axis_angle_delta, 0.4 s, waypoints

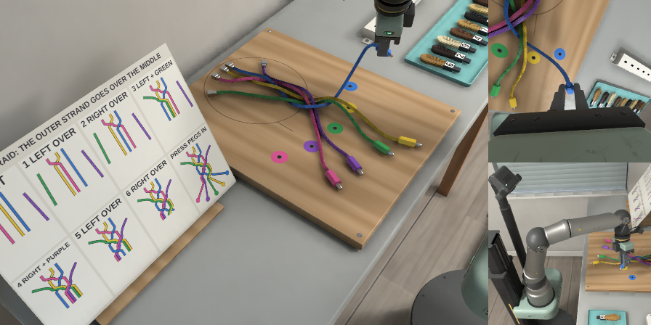R 496 -2 125, 7 -27 -96, 45 -85 28, 17. Camera 184 870 751, 41 -52 -75, -79 -61 0

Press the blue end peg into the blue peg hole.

position: 2.9 0.0 0.3; rotation: 0.33 -0.79 -0.52 25.0; gripper: 0.0
